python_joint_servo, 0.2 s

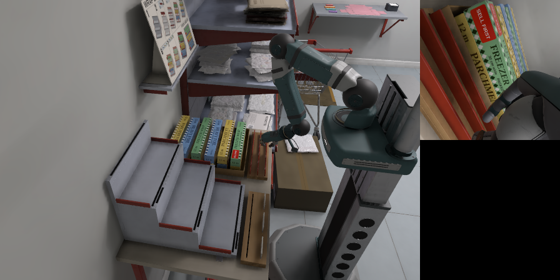R joints 28 66 144 -79 -38, 346 -163 928, 7 -46 -88, 100 3 7, 8, tips 15 30 124, 15 62 126, 6 44 73. Torso joints 850. Base. Camera 419 985 1845, 15 -77 -62, -98 -18 -1
arm.servo_j([0.490, 1.156, 2.516, -1.374, -0.667])
arm.gripper.move(0.008)
arm.move_thumb(0.015, 0.030, 0.124)
arm.move_index(0.015, 0.062, 0.126)
arm.move_middle(0.006, 0.044, 0.073)
torso.move(0.850)
base.move(0.000, 0.000, 0.000)

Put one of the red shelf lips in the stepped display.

arm.servo_j([0.494, 1.195, 2.491, -1.384, -0.658])
arm.move_index(0.015, 0.063, 0.126)
arm.move_middle(0.006, 0.044, 0.074)
